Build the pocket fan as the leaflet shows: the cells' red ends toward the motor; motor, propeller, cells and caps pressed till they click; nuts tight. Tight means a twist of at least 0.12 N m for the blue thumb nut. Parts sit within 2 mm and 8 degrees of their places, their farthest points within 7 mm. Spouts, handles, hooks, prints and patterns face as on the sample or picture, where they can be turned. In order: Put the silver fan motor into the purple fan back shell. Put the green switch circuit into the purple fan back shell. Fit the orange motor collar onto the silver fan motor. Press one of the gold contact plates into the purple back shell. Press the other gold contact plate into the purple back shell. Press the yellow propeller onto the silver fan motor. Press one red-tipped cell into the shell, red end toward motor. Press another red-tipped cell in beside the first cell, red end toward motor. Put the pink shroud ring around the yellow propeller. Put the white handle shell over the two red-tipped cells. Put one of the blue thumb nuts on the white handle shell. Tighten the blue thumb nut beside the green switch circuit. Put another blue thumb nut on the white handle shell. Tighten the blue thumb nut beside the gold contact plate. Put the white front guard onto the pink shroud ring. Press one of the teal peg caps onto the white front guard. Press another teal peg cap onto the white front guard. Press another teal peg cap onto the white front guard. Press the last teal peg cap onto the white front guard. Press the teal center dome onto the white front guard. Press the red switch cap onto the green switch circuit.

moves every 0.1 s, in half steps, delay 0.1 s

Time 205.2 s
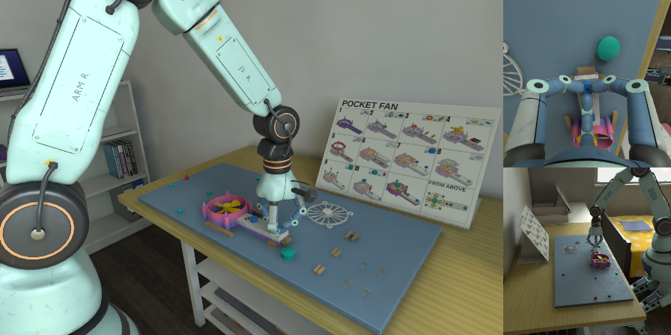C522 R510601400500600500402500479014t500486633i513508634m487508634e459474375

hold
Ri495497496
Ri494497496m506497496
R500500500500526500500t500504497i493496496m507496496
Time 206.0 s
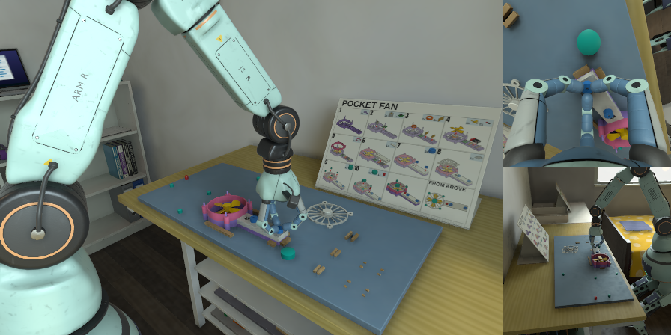C522 R510601400500600500407500537013t500486633i513507633m487507633e458474374

R500500500500620500500i489495493m509494493
R500500500500618500500i489495492m510494492
R500500500500618500500t500508494i488494491m511493492
R500500500500618500500t500509494i487494491
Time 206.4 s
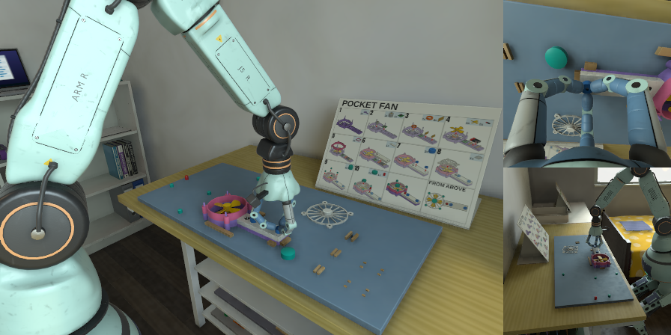C522 R510601400500600500460500592013t500486633i513507633m488508633e458474374

R500500500501618502500t500509493m512492491
R500500500501620502500t500510493i486493490
R500500500500620500500i485493489m513492490
R500500500500618500500t500511492i484493488m514491489
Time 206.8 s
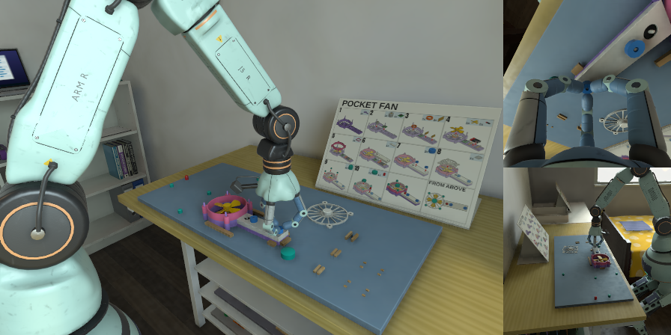C522 R510601399500600500556500583013t500486633i513507633m488508633e458474374

R500500500500620500500
R500500500500618500500t500512491i483492487m515490488
R500500500500618500500
R500500500501620502500t500513491i482491486m516489487
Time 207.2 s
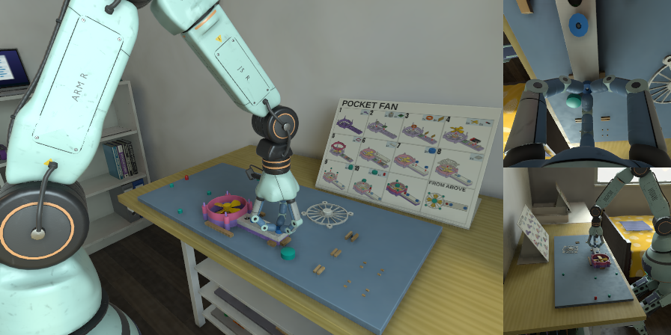C522 R510601399500600500600500507013t500486633i513507633m488508633e458474374

R500500500501618502500
R502500499500618500500t500514489i481491484m517489485
R500500500500618500500
R500500500500620500500t500515488i480490483m518488484
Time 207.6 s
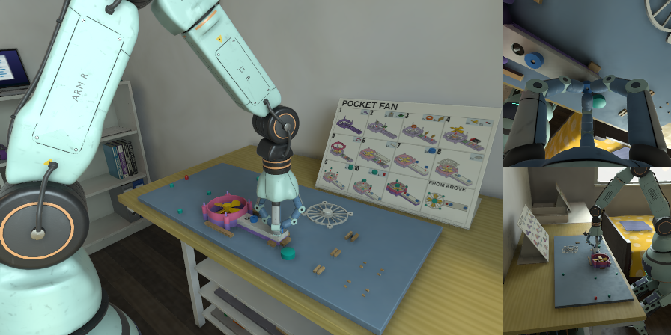C522 R510601399500600500569500427013t500486633i513507633m488507633e458474374

R502500499500620500500i479490482m519488483
R502500499500618500500
R502500499500620500500
R502500499500620500500
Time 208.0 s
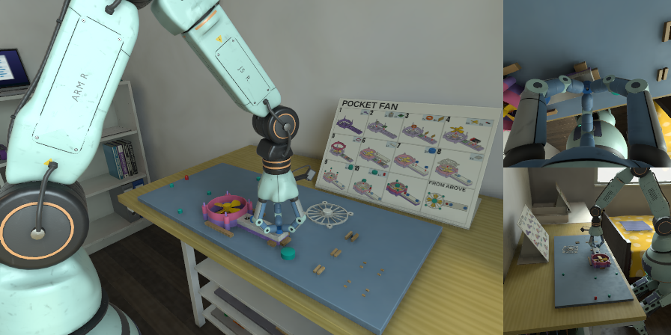C522 R510601400500600500497500400013t500486633i513507633m487507633e458474374

R502500499500618500500
R502500499500590500500
R502500499500546500500
hold
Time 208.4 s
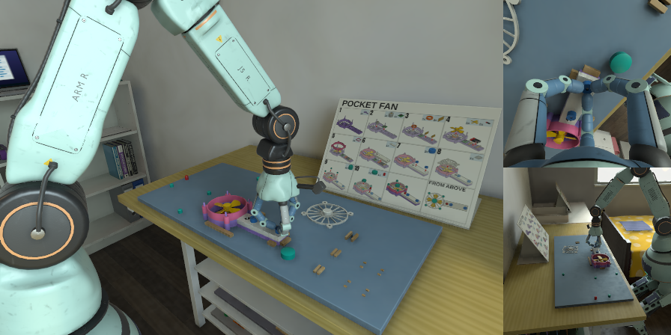C522 R510601400500600500422500437013t500486633i513507633m487507633e459474375

hold
Rt500512491i483492487m515490488
Rt500504497i494497496m506496496
Rt500499500i501500500m499500500
Rt500497500i503502500m497502500
Rt500494500i505503500m495503500
Ri505503500m495503500
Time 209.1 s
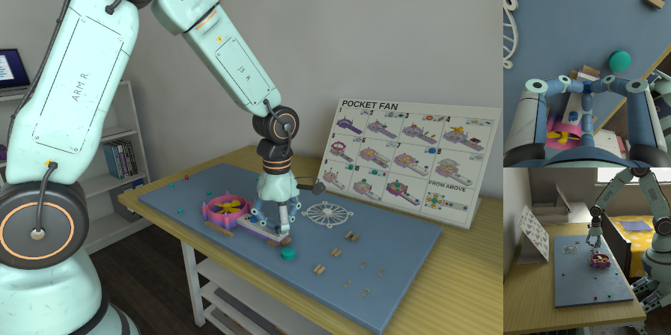C522 R510601399500600500421500439014t500485633i513507633m486508633e459474374

Rm497502500
hold
Ri500501500
hold
R498500501500492500500
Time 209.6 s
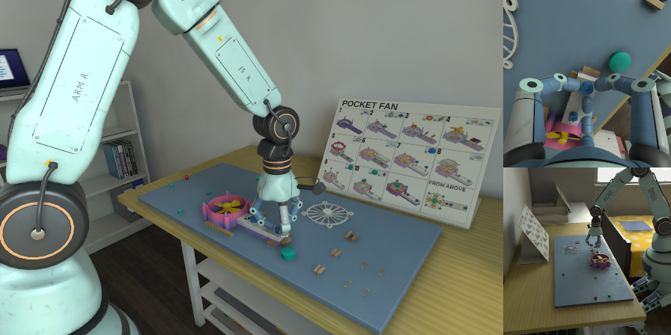C522 R510601399500600500421500438025t500480633i518510633m482511633e459474374

R498500501500450500500
R500498500499406498500
R502498499499386498500
R500500500500382500500
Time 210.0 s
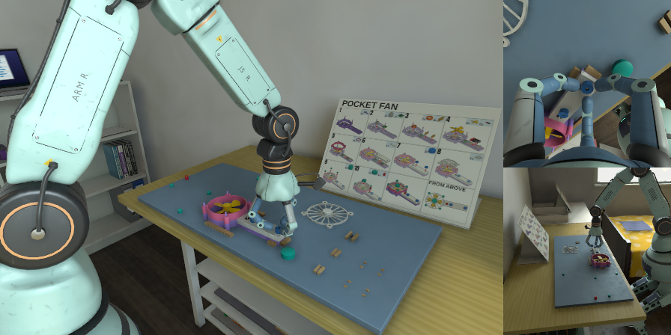C522 R510601400500600500440500420025t500479633i518510633m482511633e458474374

R500502500500382500500
R500500500500382500500
R499500498500380500500
R500500500500382500500
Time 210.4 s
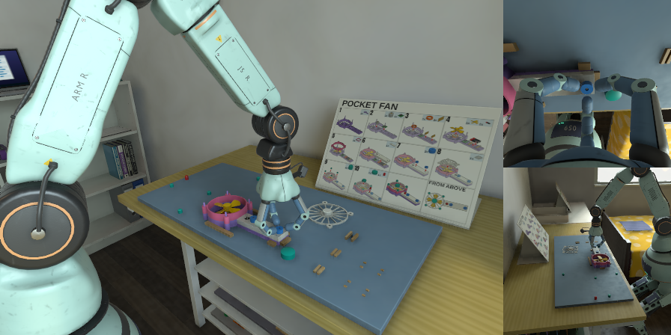C522 R510601400500600500535500406025t500479633i518510633m482511633e458474374

R500500500500382500500
R500500500500380500500
R500500500500380500500
R500500500500382500500
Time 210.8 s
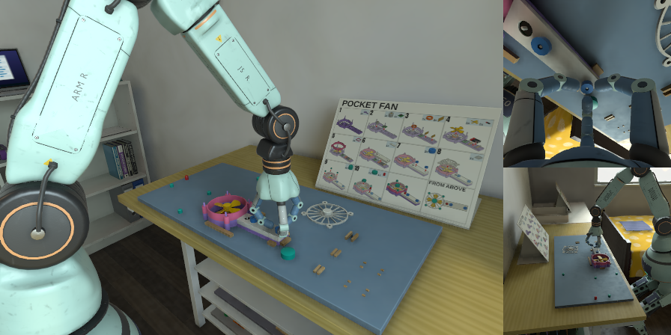C522 R510601399500600500591500459025t500479633i518510633m482511633e458474374

R500500500500382500500
R500500500500380500500
R500500500500382500500
R500500500500382500500
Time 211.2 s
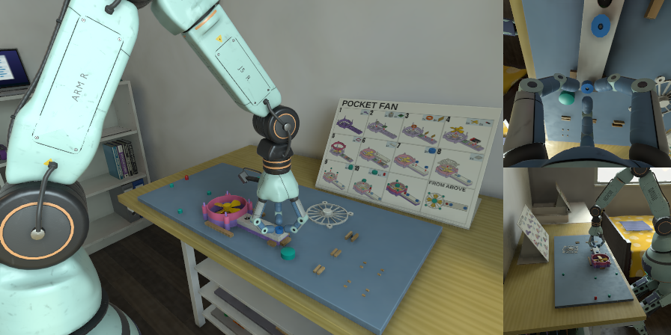C522 R510601399500600500584500555025t500479633i518510633m482511633e458474374

R500500500499382498500
R500500500499382498500
R500500500500382500500
R500500500500382500500
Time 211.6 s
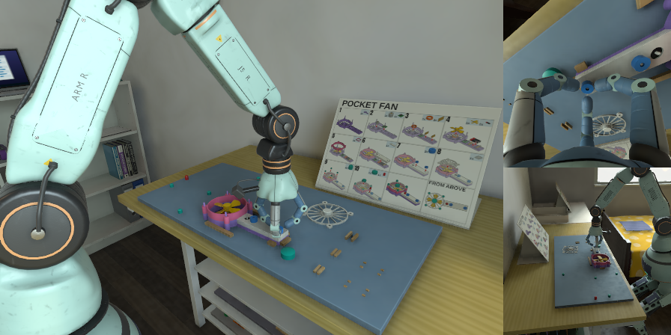C522 R510601399500600500510500600025t500479633i518510633m482511633e458474374

R500500500500382500500
R500500500500380500500
R500500500500382500500
R500500500500382500500
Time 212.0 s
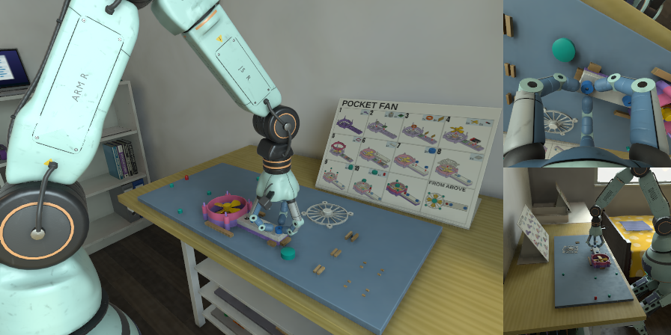C522 R510601399500600500428500569025t500479633i518510633m482511633e459474374

R500500500500382500500
R500502500499392498500
R500502500499432498500
R500500500500474500500
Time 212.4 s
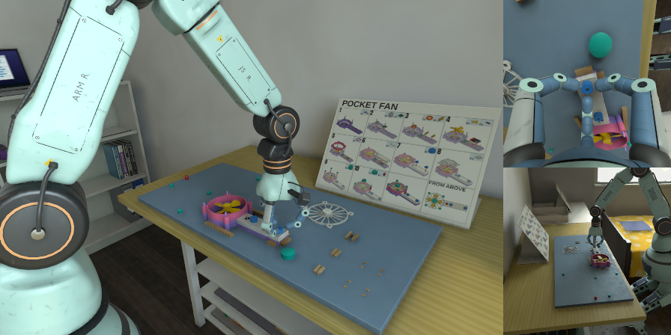C522 R510601399500600499401500490025t500479633i518510633m482511633e459474375

hold
hold
Rt500505500i496497500m505497500
hold
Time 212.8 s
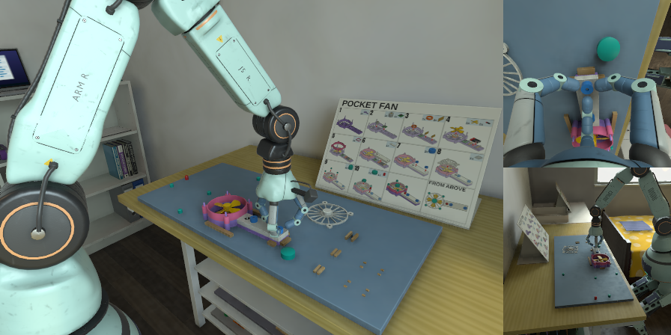C522 R510601399500600499402500478025t500479633i518510633m482511633e459474375

Rt500505500i495497500
Rt500504500i495497500m505497500
Rt500504500i495497500m505497500
Rt500504500i499500500m501499500
